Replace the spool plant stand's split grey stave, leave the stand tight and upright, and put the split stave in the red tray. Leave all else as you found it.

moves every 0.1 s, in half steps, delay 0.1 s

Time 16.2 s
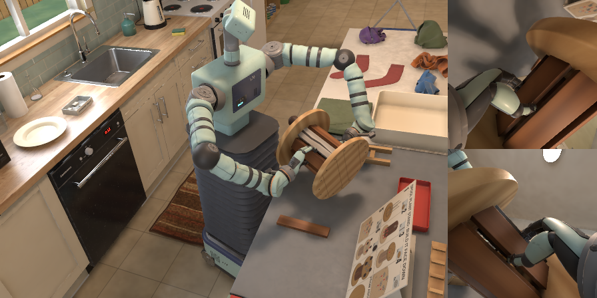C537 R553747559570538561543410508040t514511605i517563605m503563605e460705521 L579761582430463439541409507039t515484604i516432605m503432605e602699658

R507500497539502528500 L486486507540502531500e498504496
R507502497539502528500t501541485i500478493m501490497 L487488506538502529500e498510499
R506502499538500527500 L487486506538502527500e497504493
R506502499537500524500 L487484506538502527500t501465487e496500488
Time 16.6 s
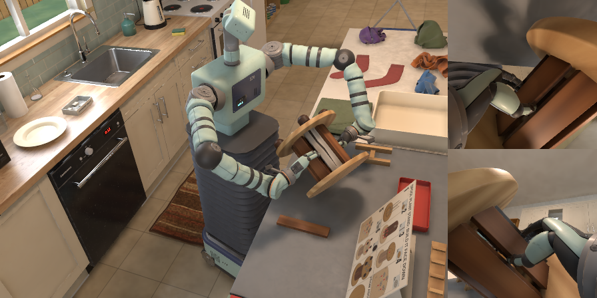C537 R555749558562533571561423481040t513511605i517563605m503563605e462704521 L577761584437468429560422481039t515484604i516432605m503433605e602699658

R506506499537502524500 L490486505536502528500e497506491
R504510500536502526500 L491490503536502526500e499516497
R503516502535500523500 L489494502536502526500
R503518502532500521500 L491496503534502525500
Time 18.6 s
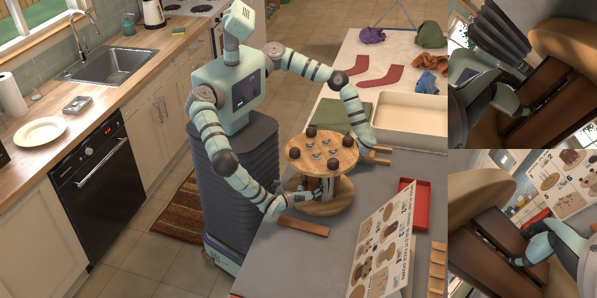C537 R556778555554500584584500446040t512512604i517564605m504565605e474720526 L576778586445500416584499445039t512486604i516434605m503434605e596721652

L497502498
hold
R501502506
hold
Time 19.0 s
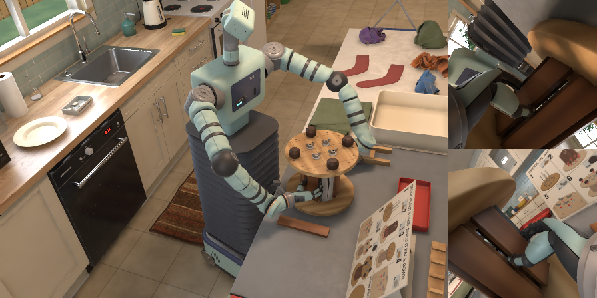C537 R556778555554500584584499446040t513512604i518564605m504564605e474720527 L576778586445500416584499445039t511486604i515434605m503434605e596722652

hold
hold
hold
hold
hold
hold
hold
hold
hold
hold
hold
hold
hold
hold
Lt505463487m500515496
hold
Rt502540485m500488497
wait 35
Rt501540485
hold
hold
hold
hold
hold
hold
Rt500525494i500485497m499492498 Lt503476495i501517497m501509498
Rt500504500i500497500m500499500 Lt500496500i501503500m500502500
Rt500499500i500501500m500501500 Lt500501500i500499500m500499500
Rt500498500i499501500m500501500 Lt500501500i500498500m500498500
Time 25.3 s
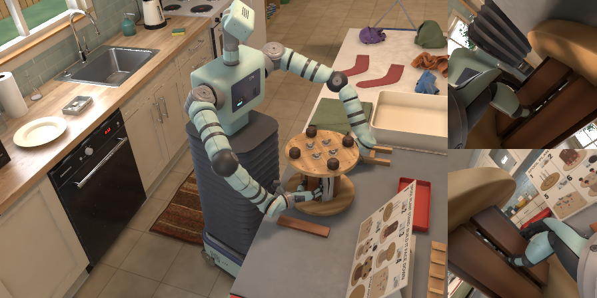C537 R556778555554500584584499446041t513511604i519565605m504565605e474720526 L576779586445500416584499445041t510487604i515433605m502433605e596722652

Rt499498500i499502500m500502500 L495498497t501502500i500498500m500497500
Rt499497500i500503500m500503500 Lt501503500i500498500m500497500
Rt499493500i500507500m499508501 Lt501508500i500494500m501494500
Rt498493500i500507500m499509501 Lt502508500i502493500m501493500
Rt498494500i499508500m498510501 Lt503508500i502493500m502493500
Ri499508499m498510500 Lt504509501i502492500m502493501
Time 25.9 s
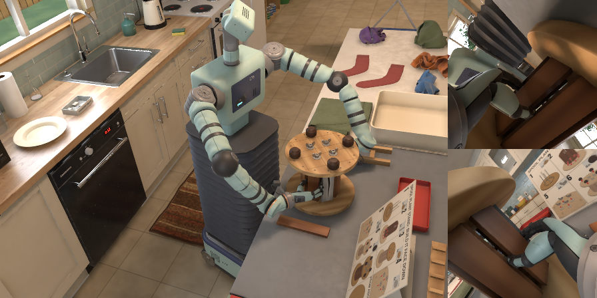C537 R556778555554500584584499446043t514512604i518568605m504568605e474720526 L576779586445500416584499445044t510487604i516431605m502431604e596721652

Rt497492500i499508499m498510500 Lt504510501i503492500m502493501
Ri500508500m498510501 Lt504511501i503492500m501492501
R499500502t497490500i500508500 L500500504t505512501i502491500
R490498486m499510501 L514500526
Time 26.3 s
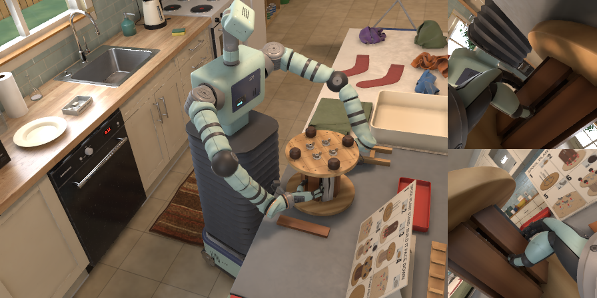C537 R556778555554500584584500446045t514513604i517571605m503571605e474720526 L576778587445500416584499445046t511487604i518429605m504428605e596721652

R482496472497498501500t497489500 L528492545503494502500t504512500m500494501
R484492466492494505500t499496500i500498500m501500499e505478496 L534478558510478507500t500503500i499502500m499502500
R492488468490490505500t501503501i500493501m501493500e509474497 L532464561515464510500t498495500i499507500m499507500
R500488478487488506500t501505501m501491500e504484498 L530456560517456514500t497493500i499508500m499508500
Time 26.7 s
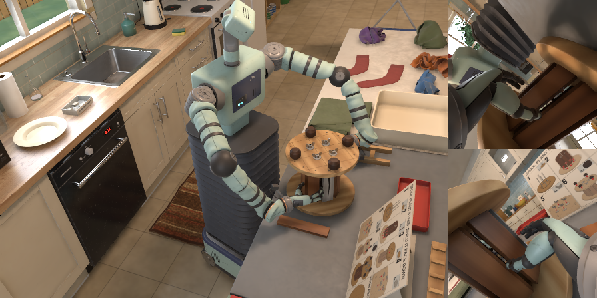C537 R553778549551504586586499449061t511503604i517576605m503578605e473716525 L583776596456503410590505456062t515498605i519423605m504423606e603712665

R504488483486486507500t501505500e504486498 L531454556519452515500m500505500
R506486483486486507500i500498500e510484499 L530450550519452515500e513440597
R508488484487486506500e512488500 L524448544521452516500e504444600
R507488485487486506500m500499500e512488500 L521444537521452516500e491446602
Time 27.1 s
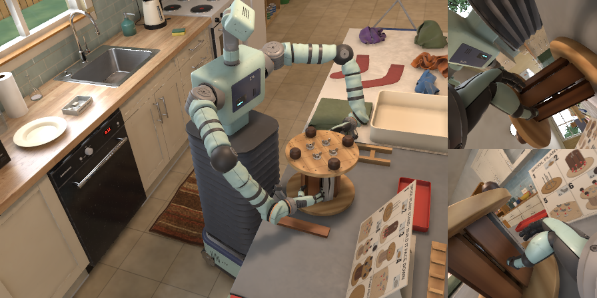C537 R554776544542515590591499458049t512509604i517570606m503571605e474712525 L591766607491514401598519493050t513492605i518430605m503430606e606698687

R509488487487488506500 L518440528519452515500e486450596
R509488487486488507500e513492501 L514434519520452513500e479440577
R507488490488488507500e516488505 L510432511522454514500e474438566
R500492493 L503430502524454515500e470448561
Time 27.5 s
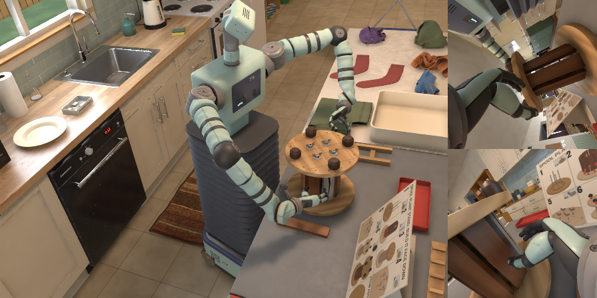C537 R556774541531526591595500468048t512509604i517570606m503570605e477709525 L596753613525531408590527534049t513492605i518430605m503430606e602684706

L499434497525456516500e469458556
L497438491526462515500e473468542
L492444483528466516500e482464517
R500496500 L481452474533474519500e491440477
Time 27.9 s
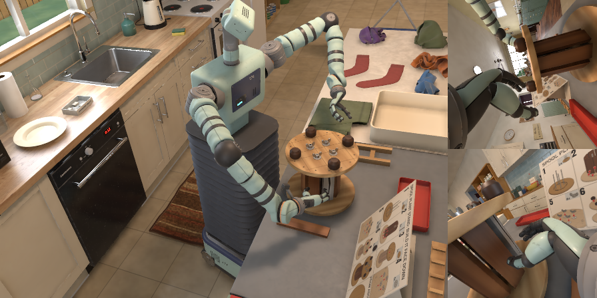C537 R556774541530528591595500469048t512509604i517570606m503570605e477709525 L597740612547552429570527566049t513492605i518430605m503430606e595675715

L472458465538482522500
L467466455544490524500
L462470444547502523500
L456476436546512525500
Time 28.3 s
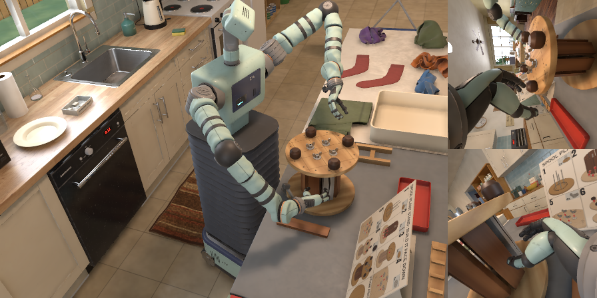C537 R556774541530528591595500469048t512509604i517570606m503570605e478709525 L591733604542578454559515579049t513492605i518430605m504430606e592654696

L451482432542518527500
L449486431539524528500
L447490430539526528500
L446494429539526528500
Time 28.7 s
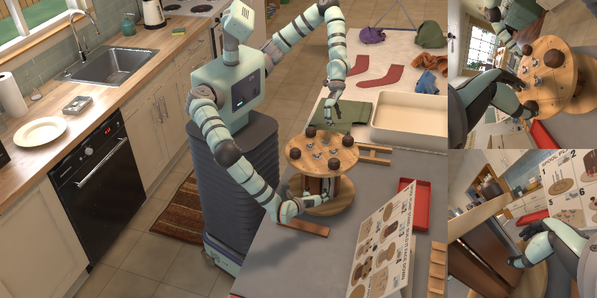C537 R556774541530528591595500469048t512509604i517570606m503570605e477709525 L580731589519596478569503572049t513492605i518430605m504430606e588648671

L443496430539524528500
L459496452526516519500
hold
L497496505499500502500
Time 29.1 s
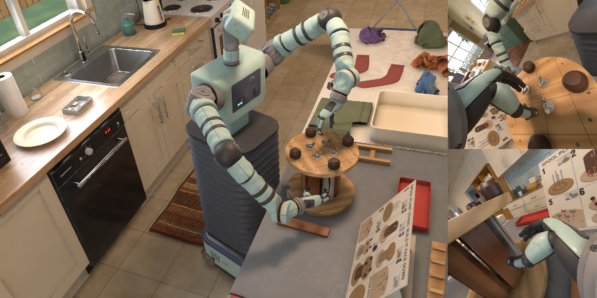C537 R556775540530527591595500469048t512509604i517570606m503570605e477709525 L570730577501600500579499561049t513492605i518430605m504430606e585652654

hold
hold
hold
hold
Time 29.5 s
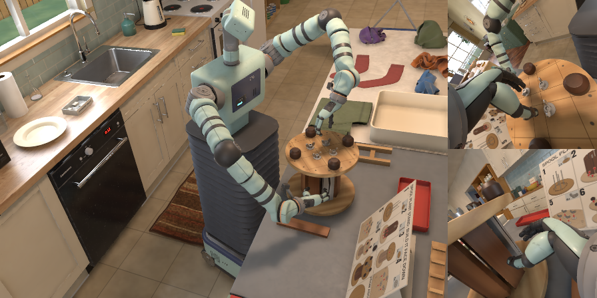C537 R556774541530528591595500469048t512509604i517570606m503570605e477709525 L569730578501600500579500561049t513492605i518430605m504430606e585653654

hold
hold
L500498504
hold
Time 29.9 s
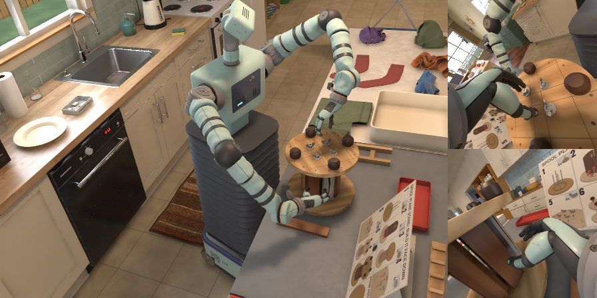C537 R556774541530528591595500469048t512509604i517570606m503570605e477709525 L569730577501600500579500561049t513492605i518430605m504430606e585653654

hold
L498496503
L500494504
L500496504
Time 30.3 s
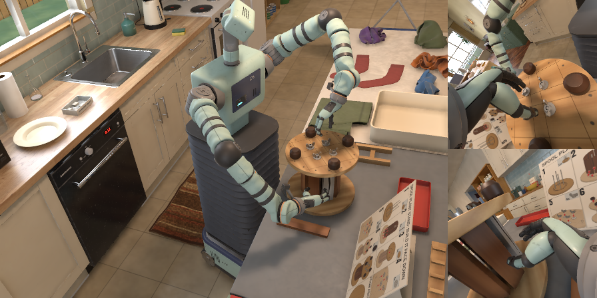C537 R556774541530528591595500469048t512509604i517570606m503570605e477709525 L570730578501600500579500561049t513492605i518430605m504430606e585652655

hold
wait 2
B500496506
B501486517
B502475531
